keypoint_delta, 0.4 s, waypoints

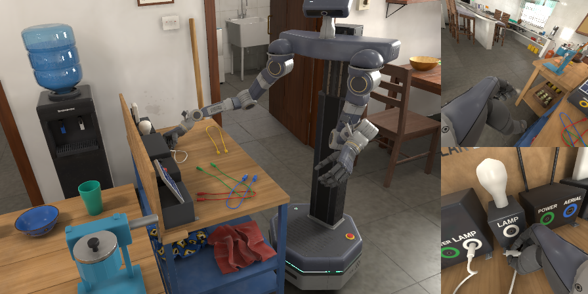R -311 803 1527, -15 67 -73, -98 0 20, 2, tips 16 35 123, 16 60 125, 7 44 65, -10 40 58, -21 40 52. L 318 666 1039, -82 57 3, 4 0 100, 60, tips 15 -9 125, 21 -84 126, 4 -85 125, -12 -85 122, -28 -87 109. Base. Camera 815, -3 46 89, 100 6 0

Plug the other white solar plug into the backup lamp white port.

R518478516509500499517500495t500505499i501495499m500501497r500500499l500500499 L500500500500500500500500500t500500500i500499500m500500500r500500500l500500501 B500500500
